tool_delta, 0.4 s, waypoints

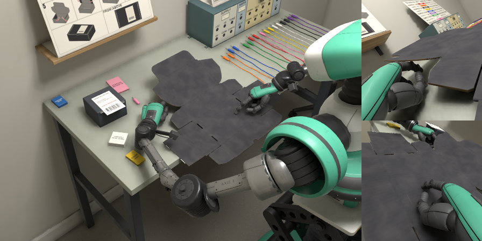R 278 1018 1118, -16 96 -24, -98 -14 12, 0, tips 33 77 95, 33 118 117, 5 40 64, -10 37 59, -22 37 55. L -72 1021 1114, 18 77 61, -9 63 -77, 0, tips 33 -78 95, 29 -109 122, 5 -40 64, -10 -38 59, -22 -37 55. Base. Camera 1862, 0 68 73, 100 0 0

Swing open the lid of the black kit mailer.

R498497510506499501500t500501500i493486506m500500500r500500500l500500500 L499499498500501501500t500499500i499499500m500500500r500500500l500500500 B500500500
